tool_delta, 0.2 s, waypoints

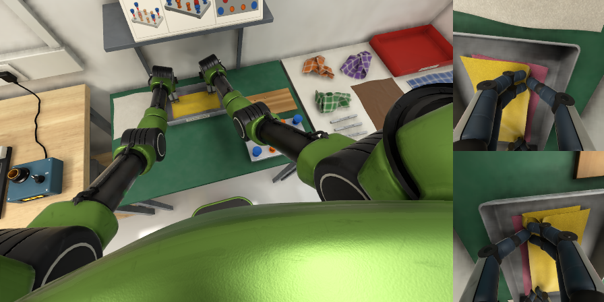R -84 800 657, 0 100 -2, 25 -2 -97, 0, tips 0 -6 142, 12 6 144, -12 7 144. L -271 800 609, 0 100 -1, -25 1 97, 0, tips 0 5 145, 12 -12 146, -12 -9 147. Base. Head -15 69. Camera 1630, 0 93 36, 100 0 0

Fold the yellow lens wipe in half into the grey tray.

R501499500500500500503t500492502i500507501m500507501 L500502500500500500501t500506499i500499499m500497499 B500500500
